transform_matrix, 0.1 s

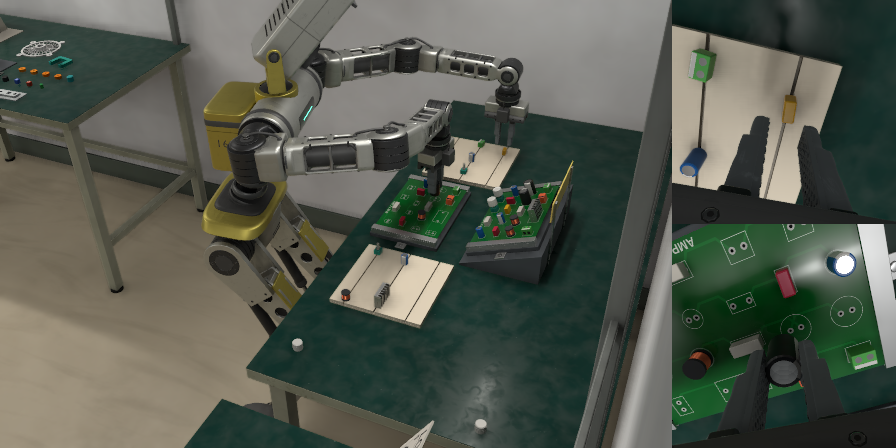R 407 107 855, 0 -1 -100, 32 95 -1, 23. L 560 394 842, 0 0 -100, 98 -20 0, 24. Base. Camera 628 -1536 1936, -23 78 -59, 97 25 -5
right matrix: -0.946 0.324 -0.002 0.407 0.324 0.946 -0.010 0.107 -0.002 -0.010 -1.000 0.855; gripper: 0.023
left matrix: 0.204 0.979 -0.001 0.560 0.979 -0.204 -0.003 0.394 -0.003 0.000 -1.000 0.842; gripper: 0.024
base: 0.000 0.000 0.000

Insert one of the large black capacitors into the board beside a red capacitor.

right matrix: -0.977 0.211 0.003 0.407 0.211 0.977 -0.002 0.118 -0.004 -0.002 -1.000 0.842; gripper: 0.000
left matrix: 0.204 0.979 0.002 0.564 0.979 -0.204 0.001 0.402 0.002 0.002 -1.000 0.830
